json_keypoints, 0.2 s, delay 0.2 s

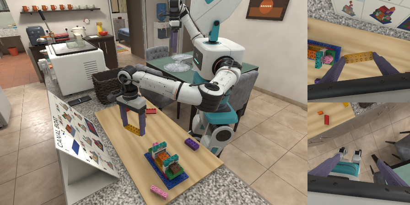R 275 -131 333, 0 0 -100, 0 -100 0, 128. L 511 397 108, 1 0 -100, 79 -61 0, 95. Base. Camera 416 982 601, 0 -85 -52, -100 2 -3
{"right": {"points": [274.9, -131.0, 453.3, 274.8, -56.8, 333.4, 274.9, -204.8, 333.1]}, "left": {"points": [510.7, 396.6, 228.1, 556.7, 361.5, 108.3, 466.2, 432.0, 107.9]}, "base": [0.0, 0.0, 0.000]}

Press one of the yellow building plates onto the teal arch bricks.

{"right": {"points": [274.8, -131.0, 453.2, 274.8, -56.9, 333.3, 274.9, -204.9, 333.1]}, "left": {"points": [444.1, 476.8, 244.4, 477.0, 436.6, 124.2, 410.4, 517.6, 124.7]}, "base": [0.1, 0.0, 0.000]}
